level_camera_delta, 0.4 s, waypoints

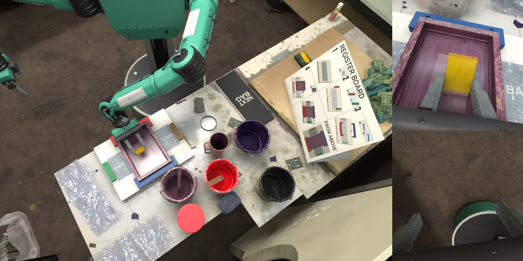R -742 907 574, 1 100 0, -41 1 91, 110. L -242 1011 318, 44 63 -64, -82 0 -57, 38. Base. Camera 1056, 1 93 37, 100 -1 0

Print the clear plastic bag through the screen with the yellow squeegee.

R500500500 L481502527502501500490
